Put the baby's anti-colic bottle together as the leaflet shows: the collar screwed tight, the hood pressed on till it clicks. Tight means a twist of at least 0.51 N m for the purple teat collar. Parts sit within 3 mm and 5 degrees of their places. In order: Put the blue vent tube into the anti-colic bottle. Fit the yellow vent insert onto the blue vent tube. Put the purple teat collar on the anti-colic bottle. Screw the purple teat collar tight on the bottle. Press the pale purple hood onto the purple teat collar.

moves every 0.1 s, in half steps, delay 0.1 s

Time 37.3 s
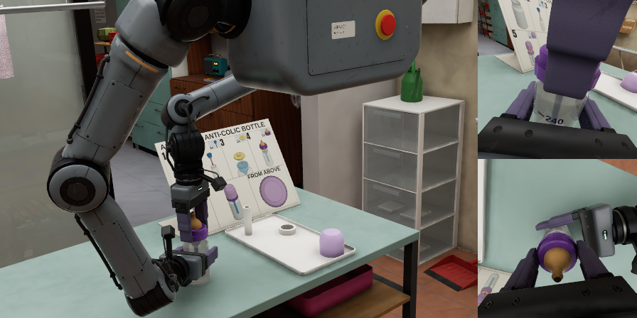C516 R463632547500600500455500410066e523539582 L466646555533514593594500466065e427567467

hold
R500500500500500500500
R500500500500494500500
R500500500500454500500
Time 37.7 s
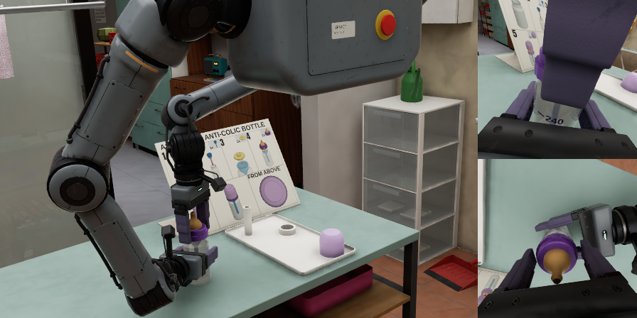C516 R463632547500600500457500410075e523539582 L466646555533514593594500466065e427567467

R499500502500412500500
R499498502500396500500e480462507
R500498500500392500500
R500500500500390500500
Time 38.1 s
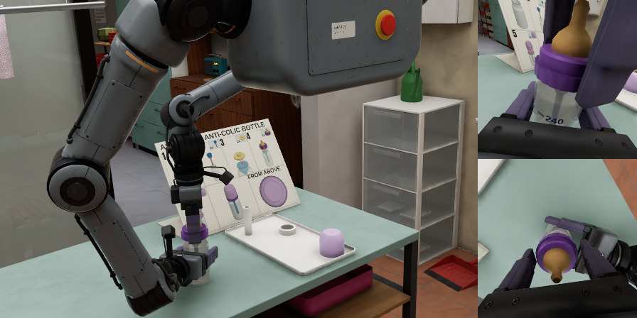C516 R463632547500600500529500404075e519532583 L466646555533514593594500466065e426567467

R500500500500392500500
R500498500500392500500
R500500500500392500500e477460496
R500500500500392500500e481472494
